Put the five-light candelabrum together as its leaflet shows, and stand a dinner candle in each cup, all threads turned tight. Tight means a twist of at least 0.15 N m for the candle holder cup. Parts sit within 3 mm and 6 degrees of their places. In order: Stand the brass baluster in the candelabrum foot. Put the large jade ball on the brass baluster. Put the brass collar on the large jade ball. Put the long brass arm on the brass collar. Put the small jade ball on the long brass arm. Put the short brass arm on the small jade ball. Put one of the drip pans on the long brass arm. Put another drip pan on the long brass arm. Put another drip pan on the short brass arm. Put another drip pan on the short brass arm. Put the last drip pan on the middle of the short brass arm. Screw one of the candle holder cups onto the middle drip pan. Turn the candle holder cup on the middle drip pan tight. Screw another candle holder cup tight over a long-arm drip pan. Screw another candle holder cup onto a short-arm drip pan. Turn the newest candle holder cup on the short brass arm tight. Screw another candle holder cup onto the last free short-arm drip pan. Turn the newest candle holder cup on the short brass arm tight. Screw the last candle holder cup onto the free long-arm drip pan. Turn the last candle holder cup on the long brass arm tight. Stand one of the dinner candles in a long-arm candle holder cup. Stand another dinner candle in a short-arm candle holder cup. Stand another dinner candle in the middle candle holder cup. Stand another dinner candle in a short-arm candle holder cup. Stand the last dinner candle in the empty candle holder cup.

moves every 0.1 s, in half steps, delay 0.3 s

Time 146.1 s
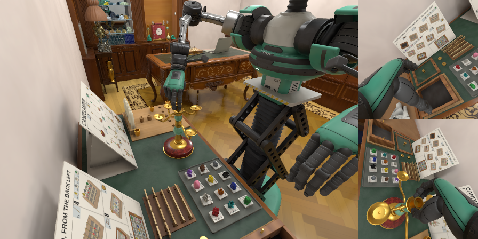C532 R499585414500600499489499401026t515526624i524566625m505567626r490542556l478542551e517514517 L564565310500600500592500539096t515512623i521394624m504394625r487393622l472396602e669532333

R500500500500388500500e484536418
R500500500500382500500i499498499
R497500500500380500500e495512383
R499502501500380500500
R499500501500386500500
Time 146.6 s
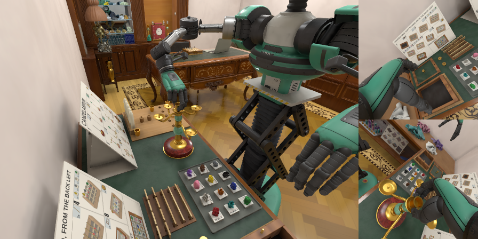C532 R498585414500600499568500426025t514527624i524567625m505567626r490542556l478542551e513526501 L564565310500600500592500539096t515512623i521394624m504394625r487393622l472396602e669532333

R500500500503422500500
Ri500498500
hold
R497498503500500503500i500498500
hold
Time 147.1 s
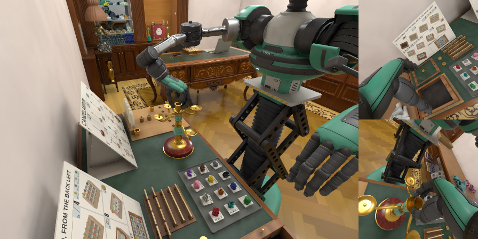C532 R499586414501600499600499503025t515527624i523567625m505567626r490542556l478542551e515528479 L564565310500600500592500539096t515512623i521394624m504394625r487393622l472396602e669532333

R499500501
Ri500501500m501499499r500498510l501498508
R500500500500510500500t501501500i500499500m501498499e497494508
R499500501500526500500t501506499i500498500m501496499r500500505l501499505e494494523
R500500503500560500500t501505499r500501498l500501498
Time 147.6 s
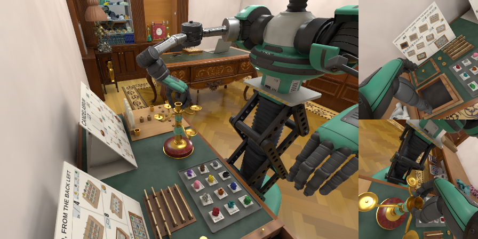C532 R498586414500600499600500504025t514527624i523566625m505567626r490542556l478541552e515528479 L564565310500600500592500539096t515512623i521394624m504394625r487393622l472396602e669532333

R499500504500594500500t501505499l501500497e490498599
R500500503500614500500t501505499i499497499m500495498r500500497l501500498
R500500503500620500500t501506499i499496499r500500497l501501498e502486617
R500500503500620500500t501506499l500500498
R500498503497618500500r500501497l500500498e515466596
